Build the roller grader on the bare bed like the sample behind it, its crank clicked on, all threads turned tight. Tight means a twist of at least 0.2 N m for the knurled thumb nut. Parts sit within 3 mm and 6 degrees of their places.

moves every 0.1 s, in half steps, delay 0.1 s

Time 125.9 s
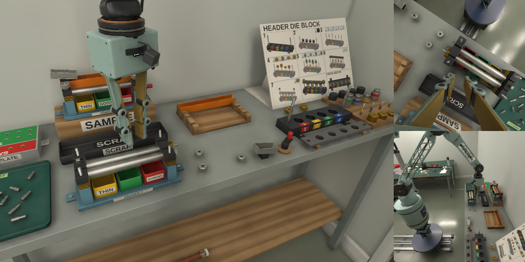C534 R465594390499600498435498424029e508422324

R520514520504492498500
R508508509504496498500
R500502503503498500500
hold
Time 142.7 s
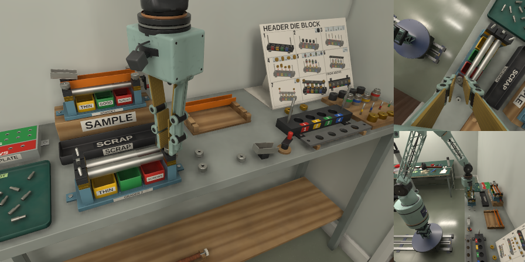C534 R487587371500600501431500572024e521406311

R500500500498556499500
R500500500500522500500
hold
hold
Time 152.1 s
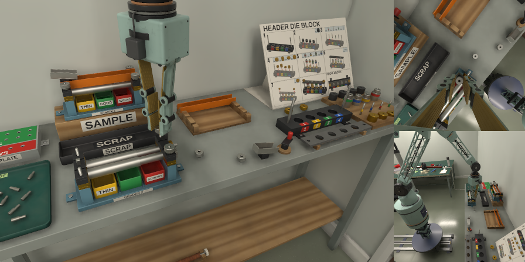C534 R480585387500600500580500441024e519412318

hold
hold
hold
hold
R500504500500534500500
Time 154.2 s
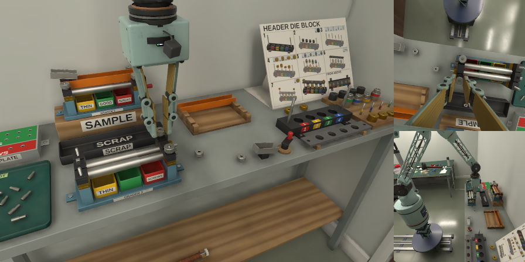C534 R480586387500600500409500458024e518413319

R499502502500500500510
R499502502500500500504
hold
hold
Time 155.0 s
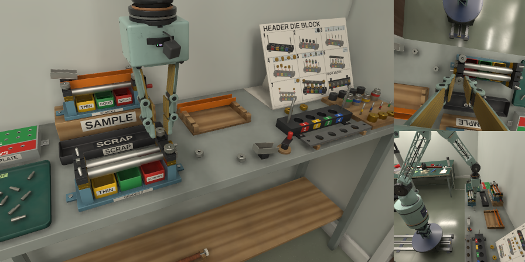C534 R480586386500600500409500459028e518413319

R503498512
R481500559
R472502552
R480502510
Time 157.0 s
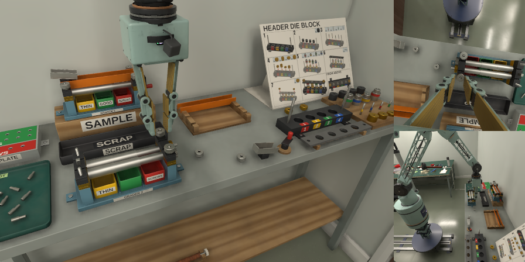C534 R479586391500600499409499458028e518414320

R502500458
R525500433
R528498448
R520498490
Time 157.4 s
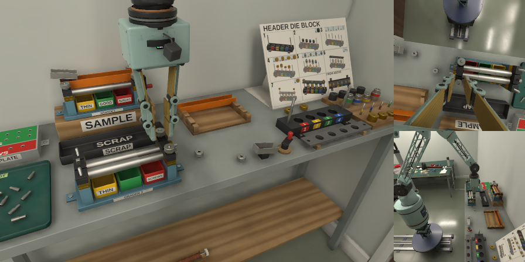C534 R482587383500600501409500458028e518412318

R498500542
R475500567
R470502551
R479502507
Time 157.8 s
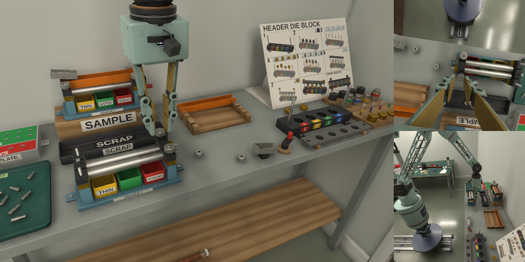C534 R479586391500600499409499458028e518414320

R502500458
R525500433
R528498448
R520498490
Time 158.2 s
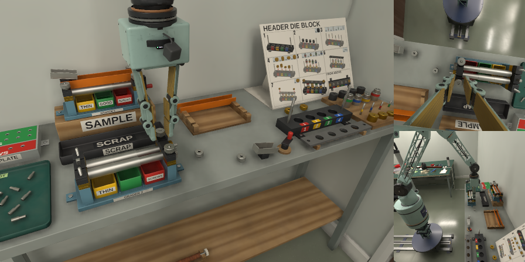C534 R481587383500600501409501458028e518412318

R499500540
R475500567
R470502551
R478502508
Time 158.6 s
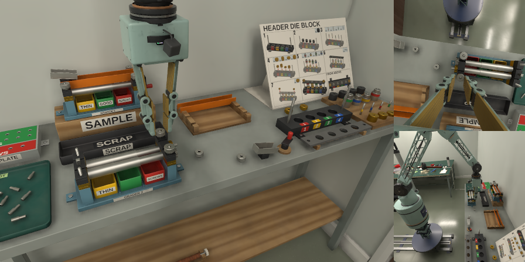C534 R479586391500600499409499458028e518414320

R502500458
R525500433
R529498447
R521498489
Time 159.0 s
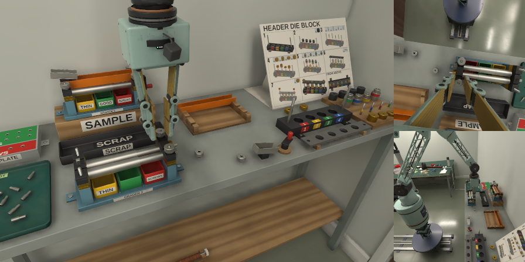C534 R481587383500600501409501458029e518412318

R499500540
R475500567
R470502551
R479502507
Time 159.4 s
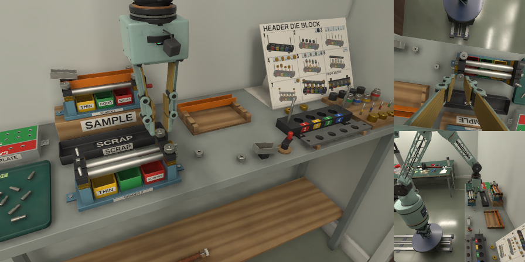C534 R479586391500600499409499458028e518414320

R502500458
R525500433
R529500447
R521500489
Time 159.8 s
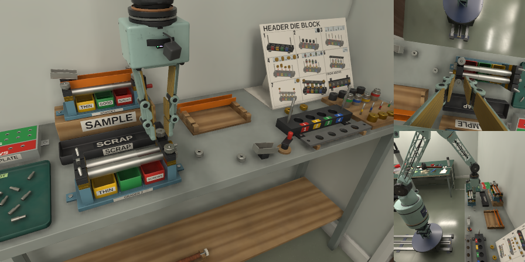C534 R481586383500600500409500458028e518412318

R499500540
R475500567
R468502556
R479502511
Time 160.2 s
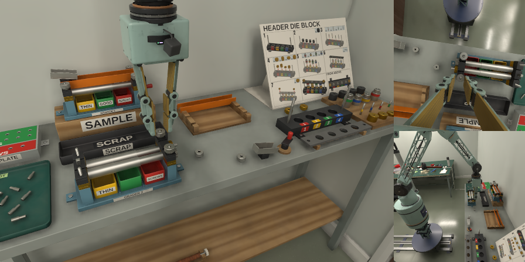C534 R479586390500600498409499458028e518414320

R500500467
R518500448
R516500464
R504498501
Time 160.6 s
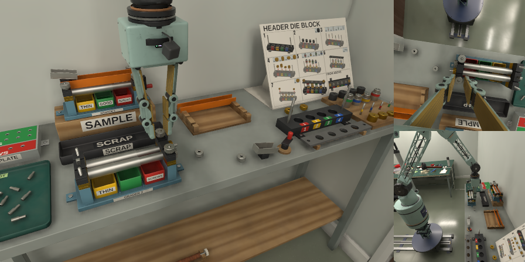C534 R480586385500600501409500458029e518413319

R499502514
hold
hold
hold
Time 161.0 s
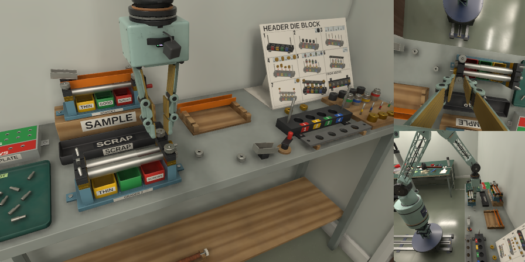C534 R480586387500600500409500458028e518413319

R500500500500500500484
hold
hold
hold
hold
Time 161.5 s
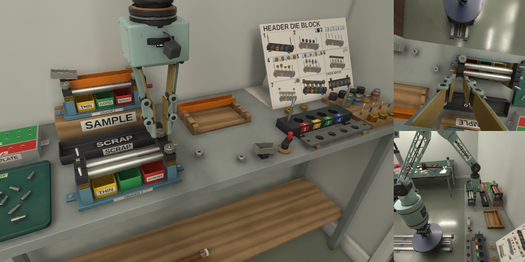C534 R480586387500600500409500458023e518413319

hold
R500500500500534500500
R500500500500568500500
R500500500500580500500
R500500500500580500500
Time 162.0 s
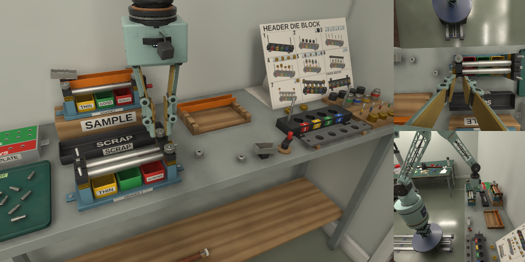C534 R480586387500600500402500482023e518413319

R500500500500580500500
R500500500500576500500
R500500500500548500500
hold
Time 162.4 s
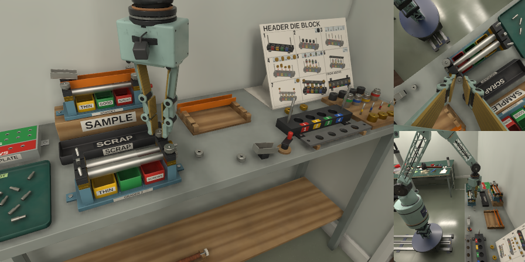C534 R480586387500600500408500540024e518413319

hold
hold
R498500499500538500500
R498500499500572500500
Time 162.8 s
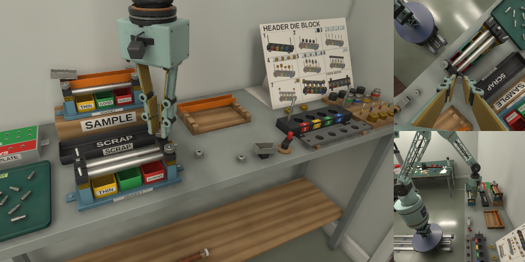C534 R480586387500600500411500545023e518413319

R500500500500584500500
R500500500502580501500
R500500500502554501500
R500500500500524500500
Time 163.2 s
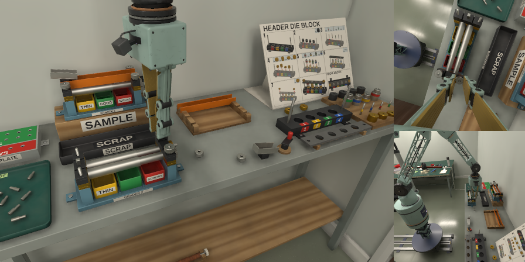C534 R480586387500600500449500586024e518413319

hold
hold
R500500500500500500513
hold
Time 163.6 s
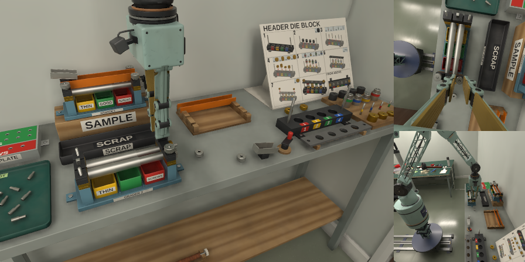C534 R480587387500600500457500590023e518413319

hold
hold
hold
hold
R500476503
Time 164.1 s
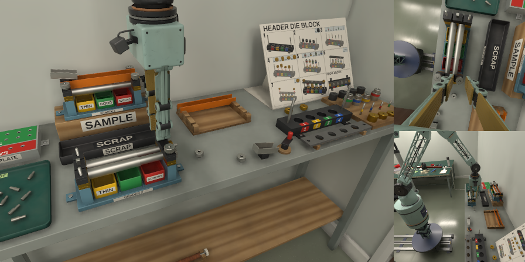C534 R480587387500600500457500590037e518413319

R502456507500494500500
R505462517500480500500
R508486532500466500500
R514508547498448499500
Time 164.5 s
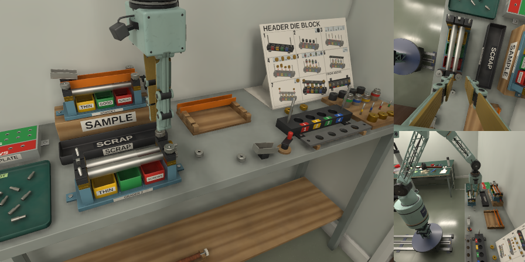C534 R481580388500600501451499587037e520410317

R519520553500434500500
R525530543500428500500
R530528526500428500500
R535526510503428500500
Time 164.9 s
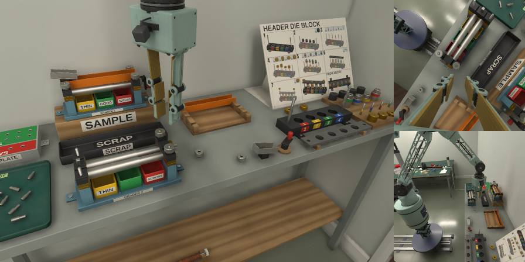C534 R485584398500600499417501556037e522415324

R541528497503428500500
R543526488503428500500
R544526486502428501500
R541526487500428500500
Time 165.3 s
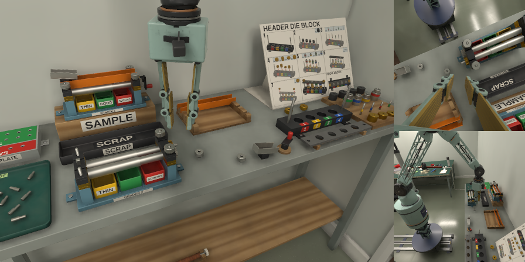C534 R493589399500600500400500504037e525417327

R541524489501432498500
R536522490500440497500
R529518492498452499500
R521514493498464499500
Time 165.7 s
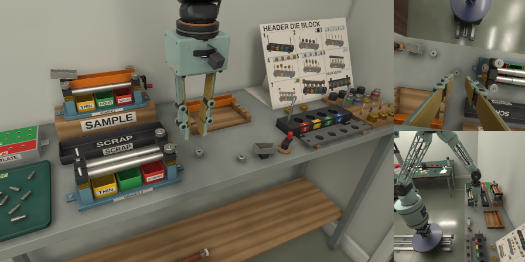C534 R502595396499600500411500454037e529417329

R515508497501476498500
R508502499501488498500
hold
hold
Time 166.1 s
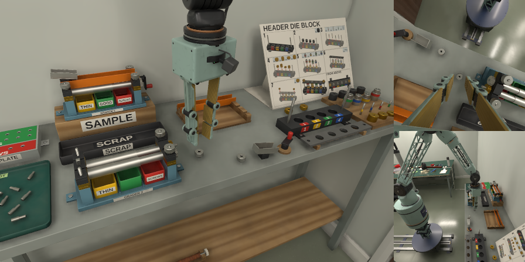C534 R505597395500600500422500437037e531417330

R498500499500500500500
hold
hold
R500514500
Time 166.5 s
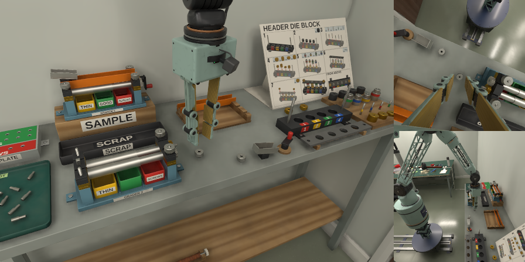C534 R505597395500600500423500437037e531417330

R500532500
R499546502
R497546500
R498538499
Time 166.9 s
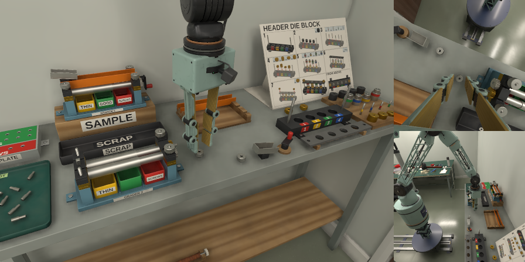C534 R505604395500600500423500437037e529421333

R500526500
R500514500
R500506500
hold
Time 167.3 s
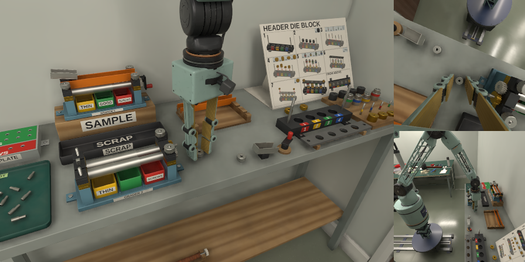C534 R505609395500600500423500437037e528425337

hold
R500500500500500500478
hold
hold
hold
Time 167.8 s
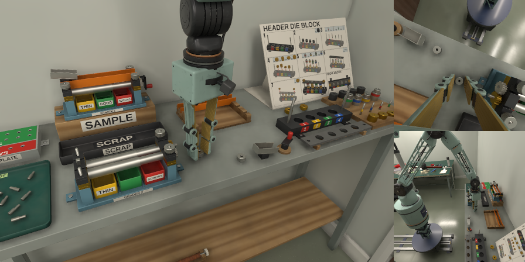C534 R505609395500600500423500437025e528425337

hold
hold
R500470500
R498438499500498500500
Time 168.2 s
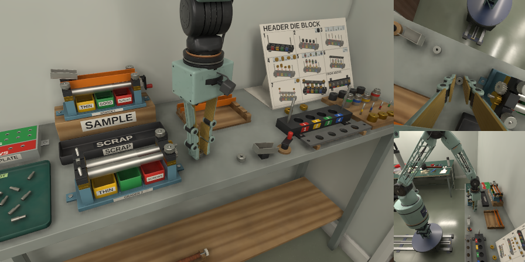C534 R505609395500600500423500437023e528425337

R487408490500488500500
R472404481498476499500
R450414463498458499500
R429438452498442499500
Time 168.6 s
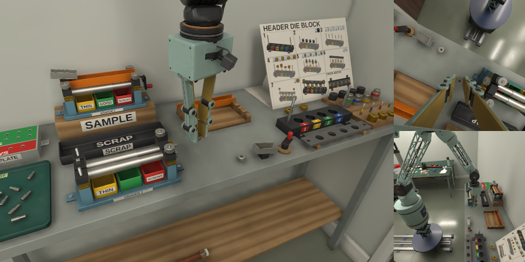C534 R502592393500600501429500430023e530414326

R418462443498432499500
R415472440497428500500
R413478439496426502500
R413478439496426502500
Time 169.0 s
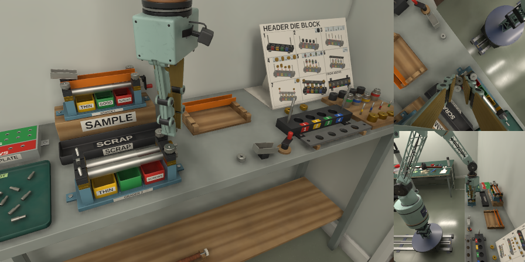C534 R486581381501600502470502404023e522407313

R413480439496428502500
R413480439496428502500
R415478440498428503500
R416478442498430503500
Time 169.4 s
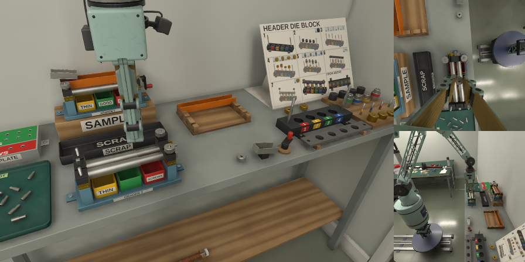C534 R467577368501600501526500403023e513405303

R422480447498436503500
R432486454498444503500
R447490464498456503500
R461494472498466503500
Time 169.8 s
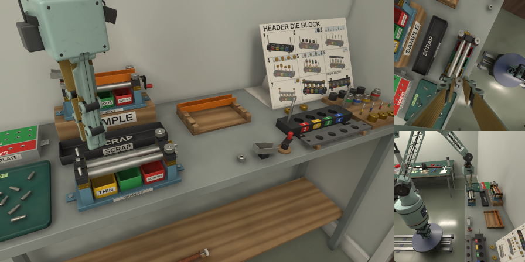C534 R450572356501600501568500427023e506403295

R475504483498478503500
R488514493499490502500
hold
R498504499
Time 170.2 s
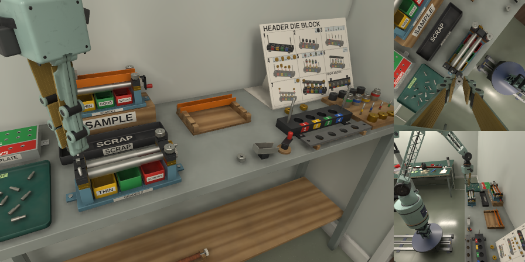C534 R444573352500600500580500441023e503404293

hold
R500500500
R500502500
R500518500
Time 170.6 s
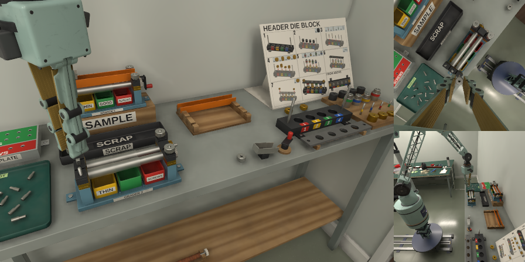C534 R444573351500600500580500440023e503404293

R500538500
R499544502
R500536500
R500524500
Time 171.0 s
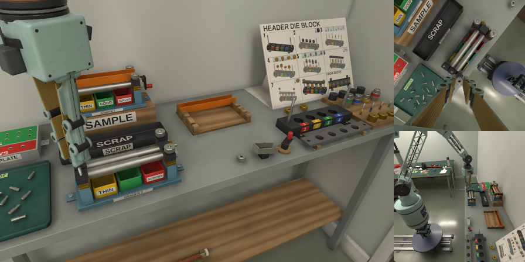C534 R444580352500600500580500440023e500407296

R501514498
R501506498
R500502500
hold
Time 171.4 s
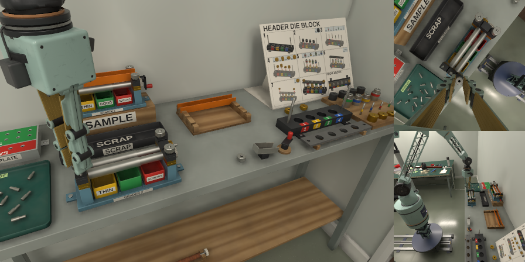C534 R444584351500600500580500440023e498409298

hold
R500506500
R500512500
R500514500
R500510500
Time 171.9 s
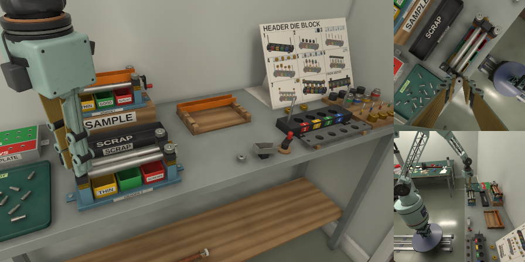C534 R444585351500600500580500440023e498409298

R500506500
R500502500
hold
hold
R500502500500534500500
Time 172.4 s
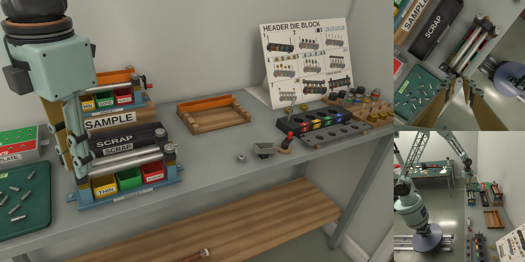C534 R444586352500600500580500440023e497410299

R500502500500568500500
R500502500500580500500
R500502500500582500500
R500502500500582500500
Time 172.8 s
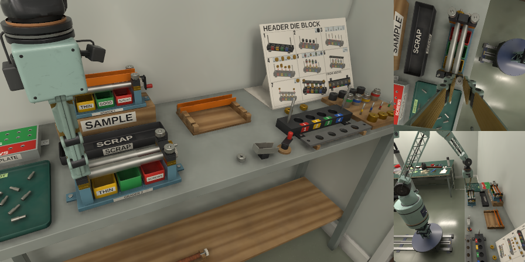C534 R444586352500600500543500410023e497410299

R500502500500580500500
R500502500500580500500
R500502500500580500500
R500502500500582500500
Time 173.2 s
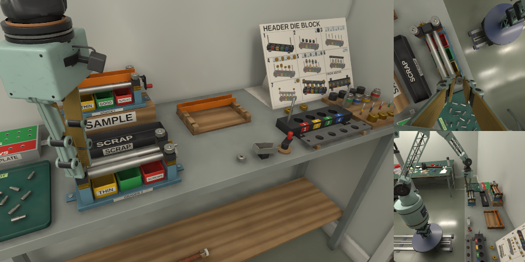C534 R444586351500600500483500401023e497410299

R500502500500580500500
R500502500500580500500
R500502500500580500500
R500502500500580500500
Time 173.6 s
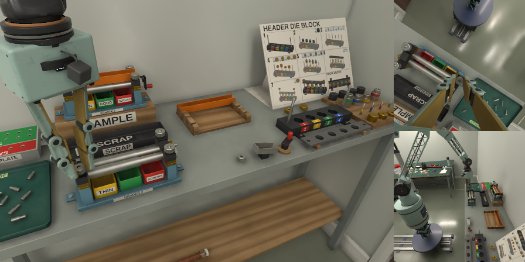C534 R444586351500600500429500429023e497410299

R500502500500562500500
R500502500500530500500
hold
hold
